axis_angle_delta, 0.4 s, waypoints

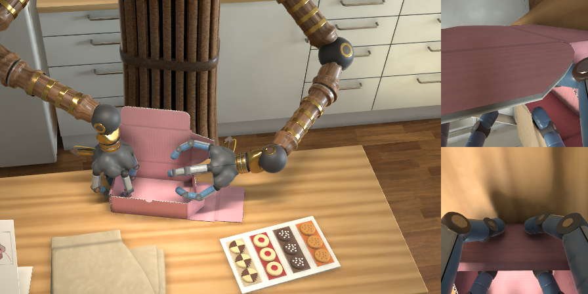R 586 -83 890, 0 5 -100, -68 73 3, 45, tips 0 -32 179, 32 0 179, 2 33 179, -32 0 179. L 583 103 973, -1 -95 -32, -68 24 -69, 78, tips 0 49 179, 49 0 179, 0 -49 179, -50 1 179. Base. Camera 1837 226 2365, -70 0 -71, -5 100 5

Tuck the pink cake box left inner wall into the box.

right position: 0.0 -0.9 -0.6; rotation: -0.99 0.00 0.17 3.0; gripper: 4.2; thumb: 0.0 -0.1 0.0; index: 0.0 0.0 0.0; middle: -0.3 -0.3 -0.1; ring: 0.0 0.0 0.0
left position: -0.2 -0.3 -1.0; rotation: -0.91 0.40 -0.14 2.7; gripper: 8.6; thumb: 0.0 0.8 0.2; index: -0.1 0.0 0.0; middle: 0.0 -0.1 0.0; ring: -1.0 0.8 0.1
base: 0.0 0.0 0.0
